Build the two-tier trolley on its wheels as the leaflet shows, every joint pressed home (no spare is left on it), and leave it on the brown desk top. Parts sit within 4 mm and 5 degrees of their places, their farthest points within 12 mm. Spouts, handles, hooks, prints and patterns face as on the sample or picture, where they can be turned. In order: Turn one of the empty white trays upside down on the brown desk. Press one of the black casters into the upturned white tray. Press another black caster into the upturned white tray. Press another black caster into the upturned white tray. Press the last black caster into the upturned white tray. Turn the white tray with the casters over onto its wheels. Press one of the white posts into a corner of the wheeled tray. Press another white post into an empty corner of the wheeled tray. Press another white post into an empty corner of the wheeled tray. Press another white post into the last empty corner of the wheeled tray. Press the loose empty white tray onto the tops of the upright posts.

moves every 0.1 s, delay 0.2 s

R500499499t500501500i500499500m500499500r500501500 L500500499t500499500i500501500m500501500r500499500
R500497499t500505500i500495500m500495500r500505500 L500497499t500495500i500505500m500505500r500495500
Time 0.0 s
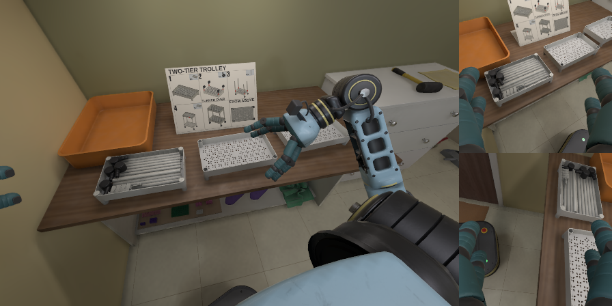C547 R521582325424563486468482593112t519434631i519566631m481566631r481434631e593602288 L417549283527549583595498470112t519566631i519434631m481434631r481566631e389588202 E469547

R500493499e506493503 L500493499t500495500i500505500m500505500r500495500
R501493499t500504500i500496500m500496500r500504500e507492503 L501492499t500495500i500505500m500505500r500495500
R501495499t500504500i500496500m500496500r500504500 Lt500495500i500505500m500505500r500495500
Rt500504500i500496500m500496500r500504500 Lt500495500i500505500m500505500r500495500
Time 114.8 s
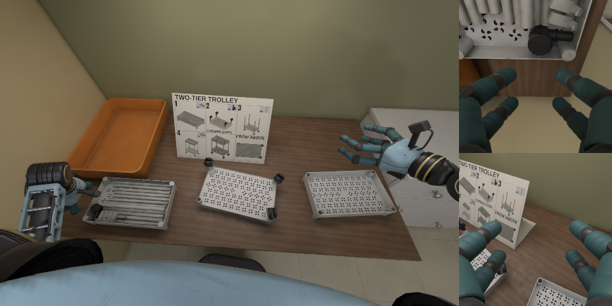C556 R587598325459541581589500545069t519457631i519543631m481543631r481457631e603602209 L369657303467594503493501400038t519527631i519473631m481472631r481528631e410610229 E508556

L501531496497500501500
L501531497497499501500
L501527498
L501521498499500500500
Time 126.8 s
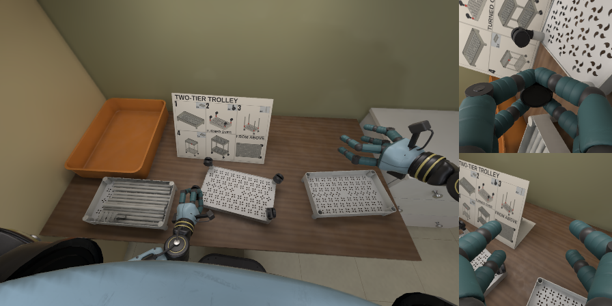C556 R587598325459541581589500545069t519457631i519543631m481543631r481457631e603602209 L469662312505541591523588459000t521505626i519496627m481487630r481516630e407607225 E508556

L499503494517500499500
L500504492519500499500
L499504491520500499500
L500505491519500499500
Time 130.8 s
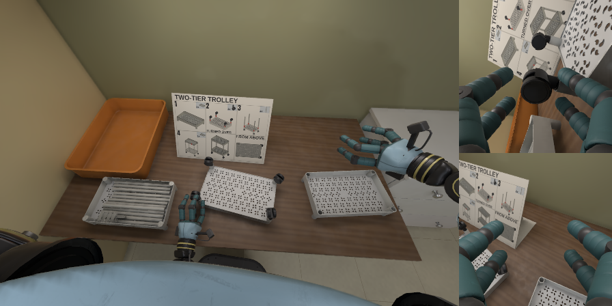C556 R586599325459542581590503544063t519461631i519540631m481540631r481460631e603602209 L468667305509501600525597497045t519531631i519469631m481469631r481531631e414612229 E508556

R481531496484511512500t500505500i500495500m500495500 L493476497492514496500t500495500i500505500m500505500r500495500
R481533495483509512500t500505500i500495500m500495500r500505500 L492483502487507493500
R480534494482508513500t500505500i500495500m500495500r500505500 L491491505483500492500t500495500i500505500m500505500r500495500
R480536492482506513500t500505500i500495500m500495500r500505500 L492496507481496491500t500494500i500505500m500505500r500495500
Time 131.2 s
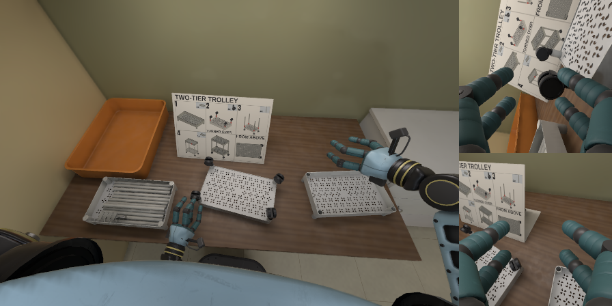C556 R582607324463549579593517533053t519466631i519535631m481536631r481464631e600604208 L468662301524502597526596491045t519531631i519469631m481469631r481531631e402604230 E508556

R479538491482505513500t500505500i500495500m500495500r500505500 L491498508480494491500t500494500i500505500m500505500r500495500
R479539491481503513500t500505500i500495500m500495500r500506500 L491499508479493491500t500494500i500505500m500505500r500495500
R478539491481502513500t500505500i500495500m500494500r500506500 L491499508479493491500t500494500i500505500m500505500r500495500
R478539490480501513500t500505500i500495500m500494500r500506500 L491500508479493491500t500494500i500505500m500505500r500495500
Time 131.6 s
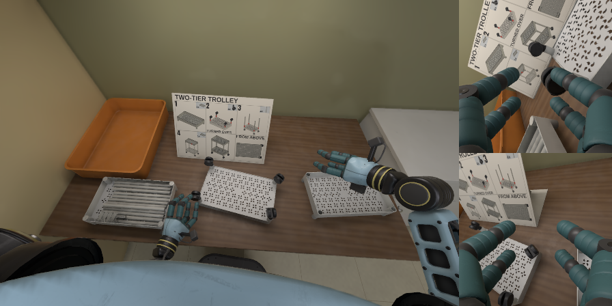C556 R575619322462558572591536519042t519472631i519530631m481530631r481469632e597606209 L465659302527519595534590472031t519523631i519476631m481475631r481525631e395598231 E508556

R478539490480500512500t500505500i500495500m500494500r500506500 L491499508479493491500t500494500i500505500m500505500r500495500
R479539489480499511500t500505500i500495500m500494500r500506500 L491499508479493491500t500494500i500505500m500505500r500495500
R479540489480498511500t500505500i500495500m500494500r500506500 L491499508479493491500t500494500i500505500m500505500r500495500
R479540488480497511500t500505500i500495500m500494500r500506500 L492500509479493491500t500494500i500505500m500505500r500495500
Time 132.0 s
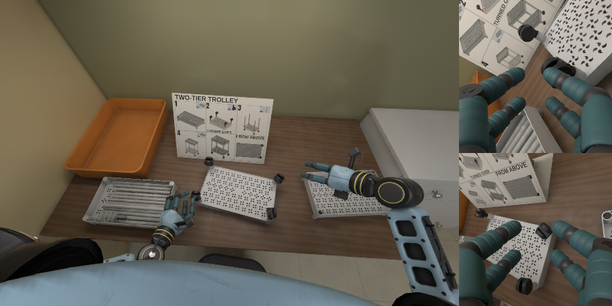C556 R568632319454567559585552507030t519478631i519524631m481524631r481475632e595609212 L462659305522539589546577455018t519516631i519481631m481481631r481519631e391594231 E508556

R479541488480496510500t500505500i500495500m500494500r500506500 L492500509479493491500t500494500i500505500m500505500r500495500
R478541488480495510500t500505500i500495500m500494500r500506500 L493500509479493491500t500495500i500505500m500505500r500495500
R479543488480495509500t500505500i500495500m500494500r500506500 L494500509479494491500i500505500m500505500r500495500
R482548490483496508500t500505500i500495500m500494500r500506500 L495500510479494491500i500505500m500505500r500495500
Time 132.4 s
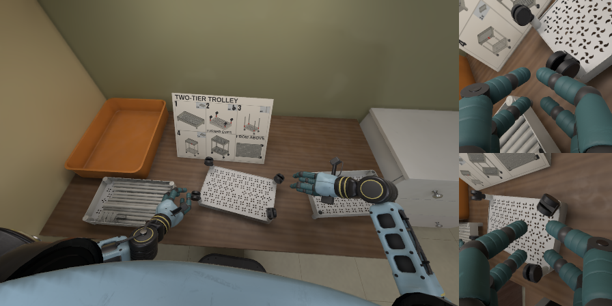C556 R560648314443572539576564494017t519485631i519518631m481516631r481483632e593611216 L459659308520560578559556441003t519507631i519488631m481488631r481513631e387590236 E508556

R486552492486497506500t500505500i500495500m500494500r500506500 L497500510478494490500i500506500m500505500r500495500
R491549494491498504500t500505500i500495500m500494500r500506500 L498500511478494490500t500496498i500505498m500504498r500496498
R496539496t500505500i500495500m500495500r500506500 L499500511478494490500t500493496i500510495m500508496r500492496
R499524497i500495500 L500500511479494490500t500496498i500506497m500504498r500495498
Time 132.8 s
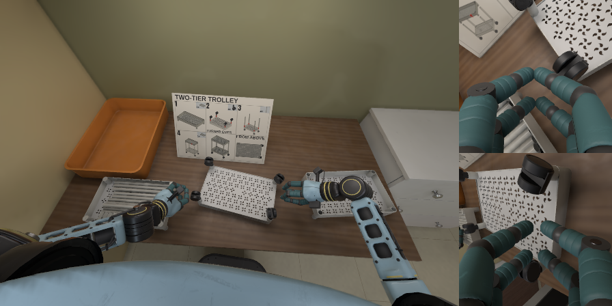C556 R553663310434572521570569483005t519491631i519512631m481509631r481490632e590613223 L457660311523574563568534435000t519505632i519492632m481493631r481507631e384586244 E508556

R500511498i500495500r500503499 L501500511479494490500
Rt500505498i500494497m500492496r500508496 L503500511479494489500
Rt500503498i500496498m500494497r500506497 L504500513479494489500
L506500513479494489500r500496498
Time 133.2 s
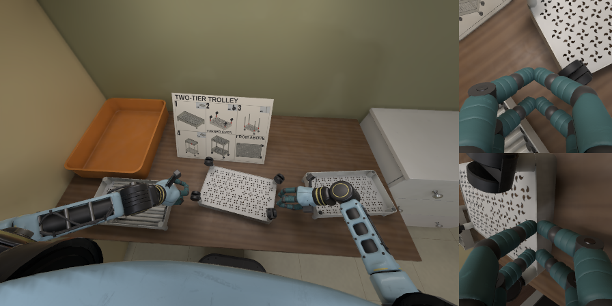C556 R552674309432572517569570481000t519495632i519509632m481507632r481493632e588614226 L457660314527584547574513434000t519505631i519492631m481494630r481507631e383583251 E508556

Rt500504498i500495497m500493497r500507497 L507500514479494488500i500505497
Ri500494498 L509500514480494488500
L510500514480494488500t500497498
Ri500495498 L511500514480494488500i500505498
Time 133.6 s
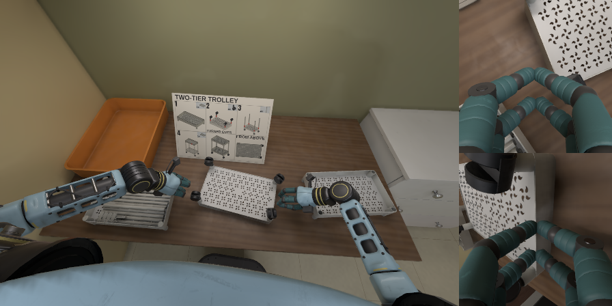C556 R552674309433572517569569481000t519495631i519508631m481506632r481494632e588614226 L458661319535589528579488440000t519505631i519492631m481494631r481506631e385584258 E508556

Rt500503499 L511500514480494488500
Rr500506497 L511500514480495488500t500498499
Rm500494497 L511501514480495488500i500504498
L511501515480495488500
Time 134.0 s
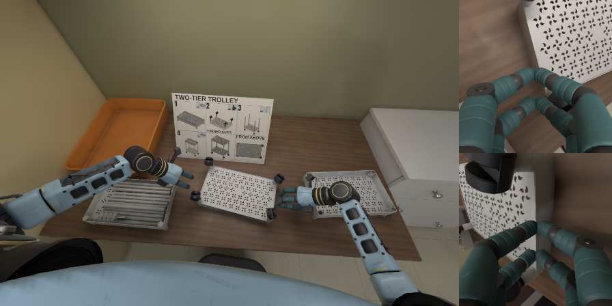C556 R552674309433572517570569481000t519496631i519508631m481506632r481494632e588614226 L462661324548587508579461453000t519505631i519492631m481494631r481506631e390589263 E508556

L511503514480494488500
Ri500496498 L510514514482495489500
L509526511484495491500
L506533507490497494500m500503498
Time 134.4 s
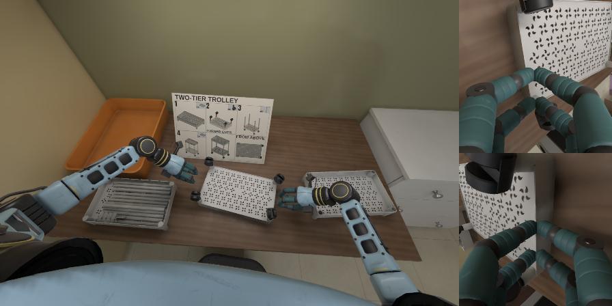C556 R552674309433572517570569481000t519495631i519508631m481506631r481494631e588614226 L466662329560580491574441469000t519505631i519492631m481494631r481506631e398595269 E508556

Rt500502498m500495497r500505497 L504533502495498497500r500497498
L501523500
Rt500502499
Rm500495498 Lt500498499m500503499
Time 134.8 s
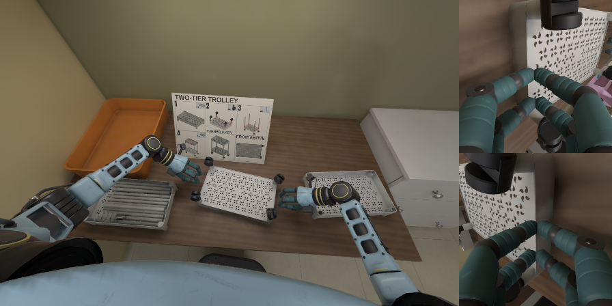C556 R552674309433572517570569481000t519496631i519508631m481506631r481494631e588614225 L468671332567572483569430481000t519505631i519492631m481493630r481506631e408601274 E508556

hold
Rr500504498
hold
R500505500 L500504499
R500514500m500496498 L500513498
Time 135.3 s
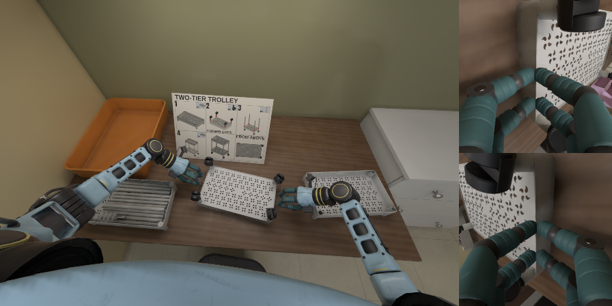C556 R552674309433572517569569481000t519495631i519508631m481506631r481494631e588614226 L468674332567572483570431482000t519505631i519492631m481493630r481507630e410602275 E508556

R501521500501499500500 L501521497
R501525500 L502525497499500501500
R500521501 L503521497
R496513501 L505513498
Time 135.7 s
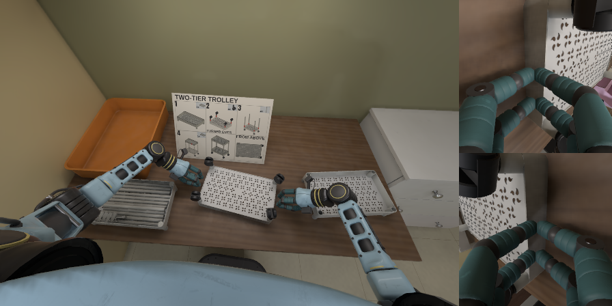C556 R552677309433572517569570482000t519495631i519508631m481506631r481494631e587615227 L468677332567572483570431482000t519505631i519492631m481493630r481507630e412603275 E508556

R493505501i500497498 L508505497
R489501502r500504498 L511501496
R487499502t500502499 L512499495
R486499503t500507497i500488495m500488494r500511495 L513499495t500494497i500511495m500511495r500490496
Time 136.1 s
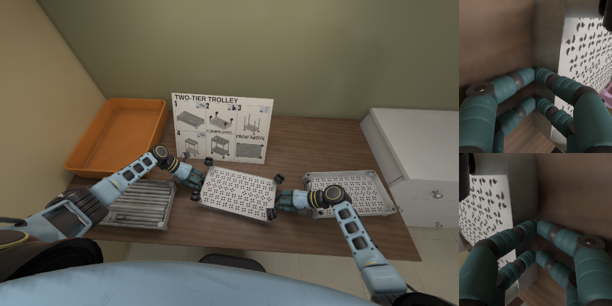C556 R551683310432572517570570482000t519495631i519508631m481506631r481494631e585616229 L470683331567572482570431482000t519505631i519492631m481493630r481506630e416605276 E508556

R487499503t500516490i500471482m500470481r500525484 L513499495t500484490i500528482m500529482r500476485
R489499502t500523482i500458466m500457464r500534470 L512499496500500499500t500477483i500541466m500541466r500467472
R491496501t500522483i500457464m500455462r500533470 L510496497t500478483i500543464m500543464r500468472
R492491500m500455461r500531472 L508492497t500479485r500470474
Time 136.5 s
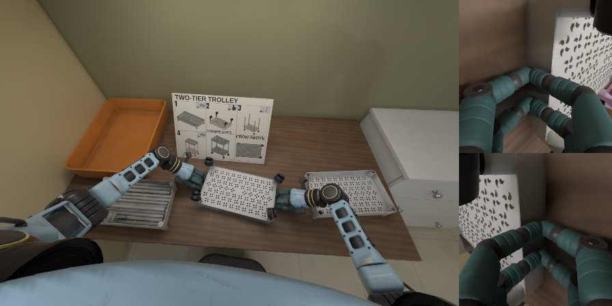C556 R549683311433572518570569482000t519501628i519510631m481509632r481500627e584616230 L472683331566573483571431482000t519500628i519490631m481491631r481500627e416605276 E508556

R493487500t500520486i500456464r500531473 L508487497t500480486i500544464r500471475
R493486500m500454461 L508485496
R493488500 L508488496t500479486
Rm500453461r500531473 L507493497m500544463e497497502
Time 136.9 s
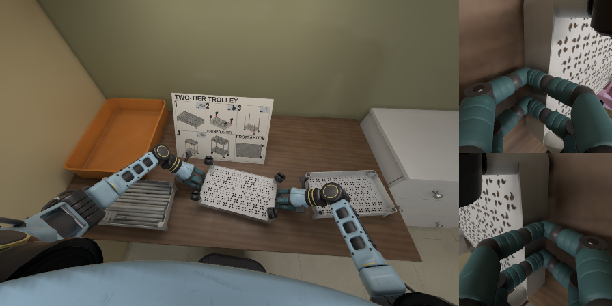C556 R549680311433572518570569482000t519503626i519511631m481510632r481503625e584616228 L472680330567572483570431483000t519497626i519490631m481490632r481497625e414605275 E508556

Li500545463
hold
Rm500453460
hold
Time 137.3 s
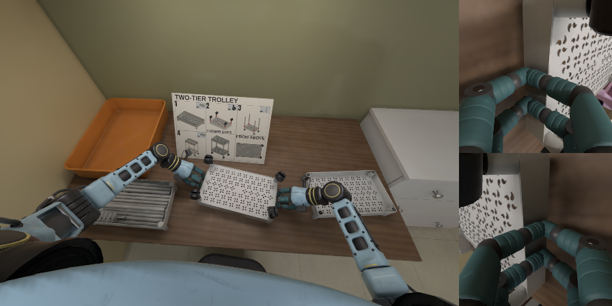C556 R548678311433572518570569482000t519504626i519511631m481510633r481503626e585616228 L472678330567572483570431483000t519497626i519489632m481490632r481497625e412603275 E508556

R493497500 L507497497
R493489500 L508489497
R493478500501500500500 L508478497501501500500
R494468499507499499500 L508468496506501497500
R495463498513499499500 L508463494511501494500
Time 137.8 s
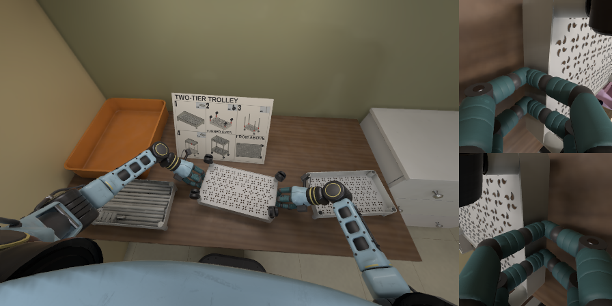C556 R548676311433572518570569482000t519504626i519511631m481510633r481504626e585615227 L472676330567572483570431483000t519497626i519489632m481490632r481497625e412603275 E508556

R497466496519499499500 L509466493516501491500
R498472495523499500500 L509472492519502489500
R500479495525498500500 L509479493521502488500
R501482495525497501500t500519487i500457466m500454462r500530474 L509482493522503487500
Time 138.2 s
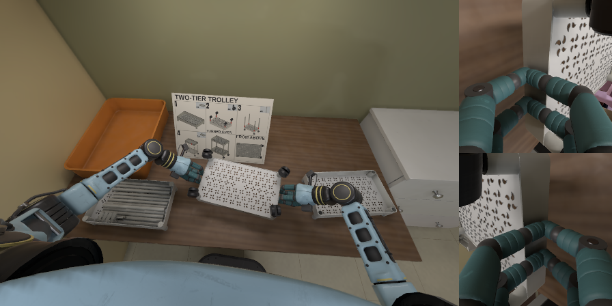C556 R549665310434570528571570492000t519504626i519511631m481510633r481504626e587614221 L473665330571570492566430473000t519496626i519489632m481490632r481497625e404600270 E508556

R502484495525497501500t500516490i500460472m500457469r500527480 L509484493521503486500
R502484494525497501500t500513493i500465478m500462475r500523485 L509484493521504486500t500480487i500544466m500542467r500473478
R502485494525496501500t500510495i500469483m500466480r500518489 L509485493521505486500t500483490i500540472m500538473r500477483
R503486494525495501500t500506497i500475487m500471484r500513493 L508486494522505487500t500487493i500535478m500533478r500482488
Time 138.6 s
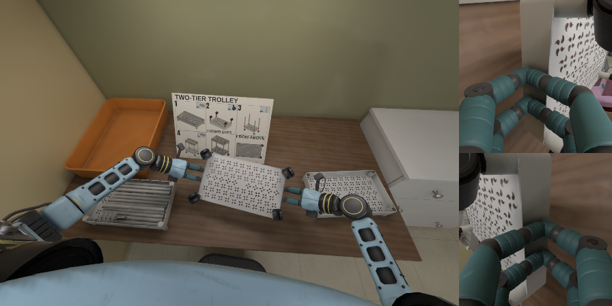C556 R550659309433561542570570511000t519503626i519511631m481510633r481503626e587613211 L475659329579561505557430456000t519496626i519489632m481490632r481497625e399600262 E508556

R503487495525494501500t500502500i500480491m500477489r500507497 L508486494521506487500t500490495i500531483m500528483r500486492
R503488496525494501500t500499502i500486495m500483493r500502500 L508487495521507487500t500494497i500526487m500523488r500491496
R502488496525493501500i500487495m500484493r500501500 L507488495521508487500t500498499i500520491m500517492r500497499
R502488496525493501500t500499501 L507488495521508487500t500501501i500514495m500511495r500502502
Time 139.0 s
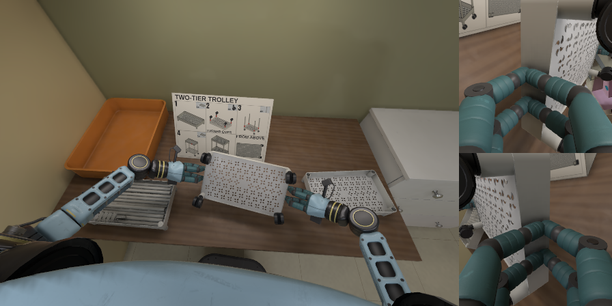C556 R553654308429544556568563537000t519503627i519512632m481511634r481503627e585611204 L476654328588544514542437435000t519496627i519488633m481490632r481498626e399602255 E508556

R501489496525492500500t500498501i500488495m500485494r500501500 L506488496521508487500
R501489496525492499500t500499501i500486495m500484493r500502500 L506489496522509488500
R500489497524491499500 L505489496522509489500t500501501i500515494m500513495r500500501
R500489497524491499500i500485494m500482492r500504499 L505490497522510489500i500517493m500514494r500497499
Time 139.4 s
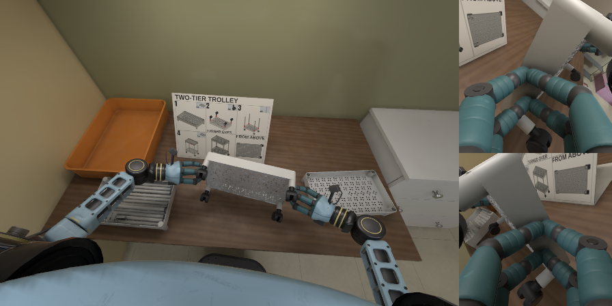C556 R554650307425527560564550558000t519502628i519513633m481511634r481502628e581612202 L477650327595528515528449418000t519497628i519487633m481489632r481499627e403606251 E508556

R499490498524490498500m500483492 L505490497521510490500t500499499i500518492m500514493r500494497
R498490498524490497500t500501500 L505490497521511490500t500498499i500519492m500515493r500493497
R498491499523490497500t500501499i500485493m500482492r500506497 L505490498521512491500t500497498i500520491m500516492r500492496
R497491499523489496500t500502499i500484493m500481492r500507497 L504490498522512491500t500495498i500521490m500517491r500490495
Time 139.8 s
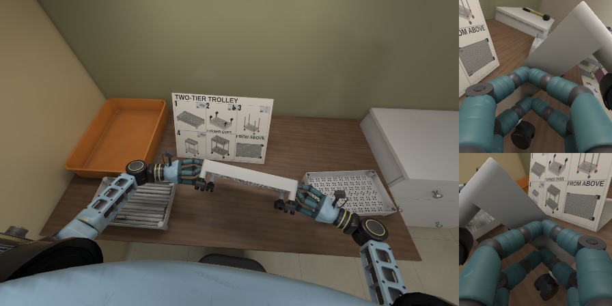C556 R556646306420513558559531575000t519501629i519512633m481511633r481501629e578614204 L478647326599513510514469406000t519499628i519488633m481491632r481502629e408610251 E508556

R496491499523489496500t500504498i500481492m500479490r500509495 L504491498522512492500i500521490m500518491r500489495
R495491499523489495500t500507496i500478489m500475487r500513492 L504491498522512493500t500493497i500522489m500519490r500488494
R494491499522488495500 L504492498522512494500t500492496i500523489m500520490r500487493
R493491499522488494500t500509496i500477488m500473486r500515492 L504493498522513494500t500491495i500524488m500522489r500486492
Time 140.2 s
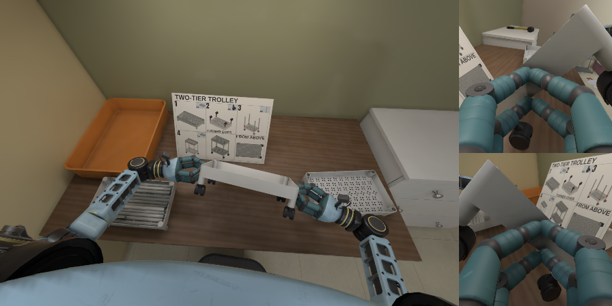C556 R556644305414503551551507586000t519500629i519510632m481510633r481501629e579615209 L477643326600503500500492400000t519500629i519490632m481491631r481502629e413611256 E508556

R492493500522488493500t500510495i500476487m500472485r500515491 L504494498523513495500t500490495i500525487m500523488r500485491
R492493501522488492500t500511494i500475486m500471484r500517490 L504494499523513496500t500489494i500526486m500524487r500484490
R491494501521488492500i500474485m500470483r500518489 L504495499523513497500i500527485m500525486r500482490
R490495501521488491500t500512493i500473484m500469482r500519488 L505495499523512498500t500488493i500528484m500526485r500481489
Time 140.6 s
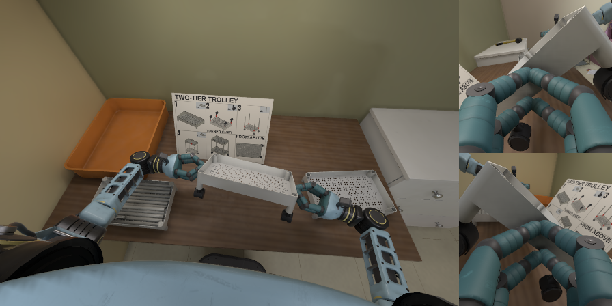C556 R556641304409499540540481590000t519500629i519509632m481510633r481501628e580616214 L476641326599498487488518402000t519500629i519490632m481492631r481502628e416611263 E508556

R489496501521488490500t500513492i500472483m500468481r500520487 L505496498523512498500t500487493i500529483m500526484r500480488
R488497501521488490500t500514492i500471482m500467480r500521486 L504498498523512499500t500486492i500530482m500527483r500479486
R487498502520489489500t500508496i500480489m500475487r500513492 L504499498523512500500t500492496i500521489m500519490r500487493
R486498502520489488500t500501499i500490495m500486494r500503498 L504500499524511500500t500499499i500511495m500509496r500497498
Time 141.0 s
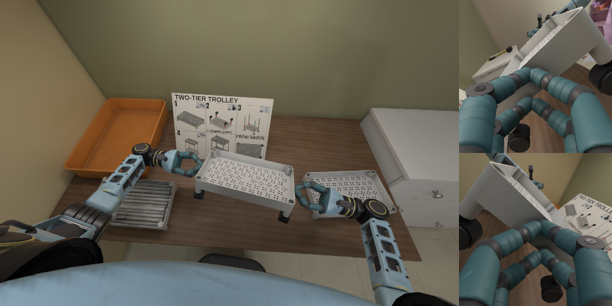C556 R555640304404501529526457586000t519500629i519509632m481509633r481501628e583616219 L475640327597500475477543413000t519500629i519491631m481492631r481502629e418609270 E508556

R485500502520489487500t500498501i500495498m500492497r500498500 L505500499524511501500t500502500i500505498m500503498r500502500
R484500502520489487500t500498500i500496498 L505501498524510502500t500502500r500501500
R484502502519490486500i500498499m500495498 L504502498524510502500i500502499m500500499
R484502503519491485500r500504498 L504503498525509503500e495495505
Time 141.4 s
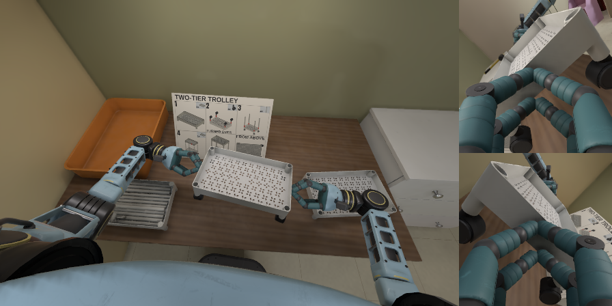C556 R553641304402509519509436576000t519496630i519507630m481506631r481495630e585616223 L474640327593508464468564430000t519504630i519493630m481495629r481507630e419607275 E508556

R484503502519492485500t500502499i500501500 L503504498525508503500t500492497i500507498m500506498r500488495
R484504502519493484500 L503504499525507503500t500480489i500522486m500521487r500472482
R484506502519494484500i500503501m500501500r500506497 L503506498525507504500t500474484i500529479m500528479r500465474
R485507502519495483500t500514493i500488493m500485491r500523487 L503507498525506504500t500474484i500529479m500528479r500464473
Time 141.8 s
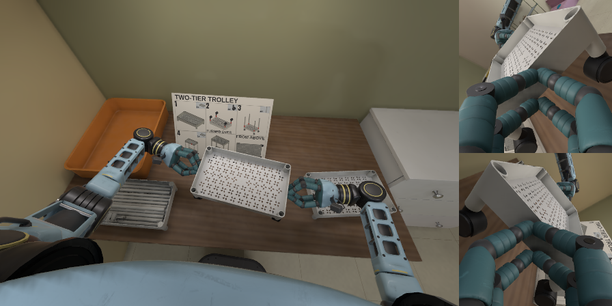C556 R551642305403521513490421560000t519492631i519504628m481502629r481491631e586615225 L472642327589521459460579454000t519507630i519497627m481498627r481509631e418605277 E508556

R485508502518495483500t500525484i500474481m500472478r500538472 L502508498525505504500t500473483i500530478m500528478r500463472
R485509502518496483500t500528482i500471478m500469475r500541468 L502509498525504504500t500498501i500495505m500495505r500498501
R486510501518497483500t500528483m500469475 L502511497525503504500i500495505m500495505r500502501
R487512500518498483500t500500501i500507505m500505504r500503500 L503512496524503505500i500496504m500496504
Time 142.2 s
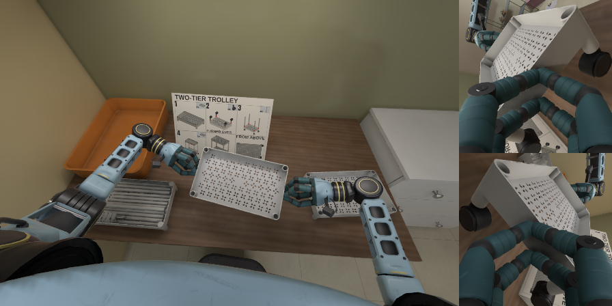C556 R548645305408537512471414541000t519493629i519502626m481500627r481491631e587615224 L471645328584537461453586480000t519507630i519498627m481500626r481508631e415604276 E508556

R488514500517499484500 L503515496523502504500t500492497i500499501m500499501r500488495
R489518500515499486500t500502501i500506506r500505500 L504518496521501504500t500479489i500515491m500515491r500469483
R490524500512500490500t500505500i500506505 L504524496516501503500t500476486i500519487m500519487r500465479
R492528500508500493500i500505505 L505528496510501502500t500480490i500513493m500513492r500471485
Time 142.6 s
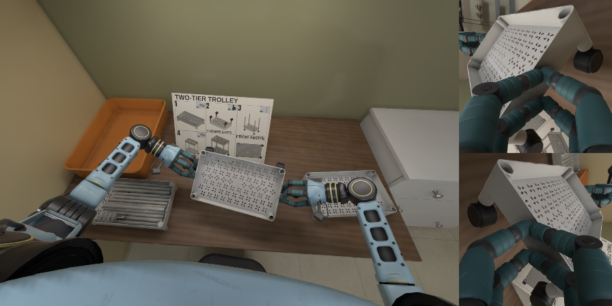C556 R546650306416551518453415523000t519490632i519501626m481499627r481488633e587614220 L470649328581551471448585505000t519511633i519501627m481502627r481512632e411605271 E508556

R493528500t500510496i500500501m500498500r500516493 L505528496t500485493i500507497m500507496r500478489
R494522500t499522488i500483490m500481488r500533480 L506523497t500489495i500501500m500501500r500484493
R494514500t499532479i500471477m500469475r500546464 L506514497t500491497i500498502m500498502r500487495
Rt500530480i500473479m500471476r500544466
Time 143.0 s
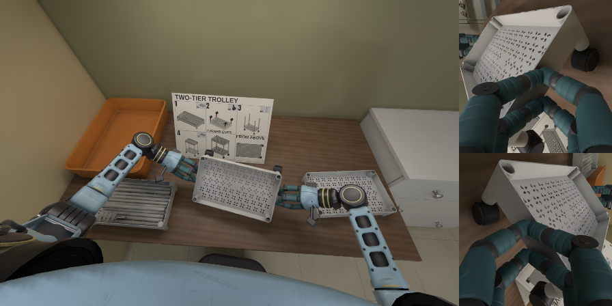C556 R545657306420556523446417516000t519489633i519499627m481499628r481489634e585615218 L469657328579556476446583515000t519510632i519502626m481503626r481511632e411606269 E508556

Rt500526484i500478484m500476482r500539472
Rt500522488i500482489m500480487r500534478 Lt500491496
R495500500t500519490i500487493m500485491r500529483
Rt500515493i500493497m500491495r500523488
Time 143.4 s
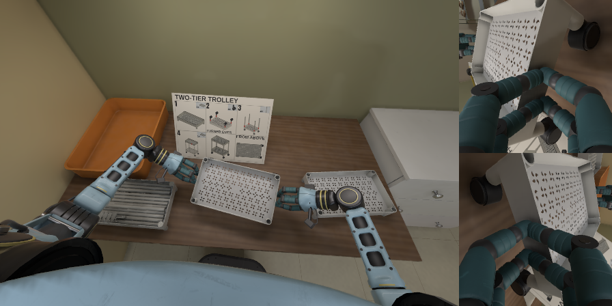C556 R545661306421557523446418516000t519491632i519498626m481497627r481490633e585615218 L469661328579557476445582515000t519510632i519501626m481503626r481512633e412607269 E508556

Rt500511495i500499500m500497499r500517492
R494501501496500502500t500509497i500501502m500499501r500515494 L505501498496500500500
R492503503491500503500 L503502500491499502500
R490505504486500505500 L501505501485499504500
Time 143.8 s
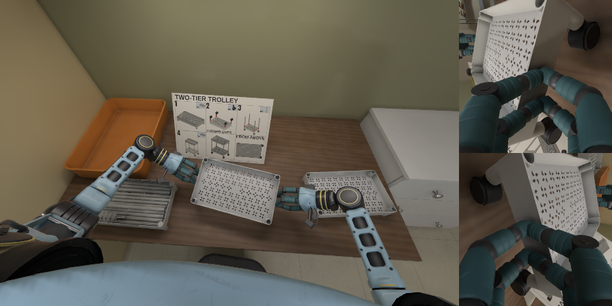C556 R545661306421557523446418516000t519490632i519498626m481498627r481489633e585615218 L469661328579557476445582515000t519510632i519501626m481503626r481512633e412607269 E508556

R489508505483500506500m500499500 L500508502483500505500
R488511505482500506500 L499512502482500505500
R488514504482500506500 L499514502482500505500
R492513502486500504500 L499512501486500504500
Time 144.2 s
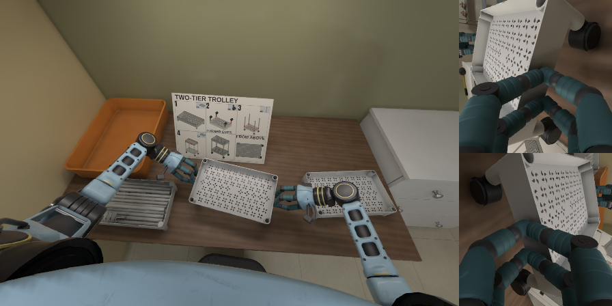C556 R544663307418556514450419529000t519489633i519498626m481497627r481488634e585616224 L468663329576556468442581502000t519510632i519501626m481503626r481512633e415605274 E508556

R497509500491500503500t500509496r500514494 L498508501
R504505498t500505498i500503502m500503501r500507497 L495505501t500493497i500497502m500496502r500489495
R509504495t500500499i500507502m500507502r500500498 L490504502t500498498i500492503m500491503r500496497
R514502494t500495499i500513503m500514503r500495498 L494502501t500504499i500488503m500487503r500502498
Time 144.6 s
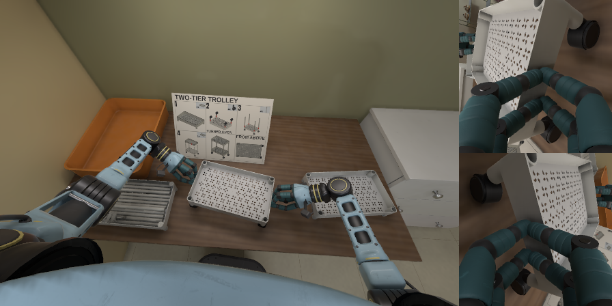C556 R542667307415553505453422541000t519490633i519499627m481499628r481489634e584616231 L466667330574553460439578490000t519510632i519500627m481501627r481511633e422603283 E508556

R519501493i500512503m500512502r500496498 L504500498t500505499i500488503m500489502r500505499
R520500493i500509502 L514499495t500505500i500492502
R520500493t500499499 L519499493m500495501
R517498494
